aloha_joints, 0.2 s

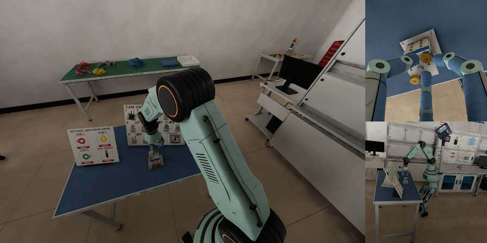R joints -6 31 100 -1 42 166, 499 54 125, 1 0 -100, -94 -35 -1, 24, tips 0 -20 146, 17 10 146, -17 10 146. Torso joints 290. Base. Camera 41 164 748, 61 -41 -68, -56 -83 0
[-0.106, 0.546, 1.741, -0.023, 0.728, 2.903, 0.17, 0.000, -0.020, 0.146, 0.017, 0.010, 0.146, -0.017, 0.010, 0.146, 0.290, 0.000, 0.000, 0.000]

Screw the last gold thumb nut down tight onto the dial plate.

[-0.106, 0.545, 1.740, -0.023, 0.731, 2.904, 0.17, 0.000, -0.020, 0.147, 0.017, 0.010, 0.146, -0.017, 0.010, 0.147, 0.290, 0.000, 0.000, 0.000]
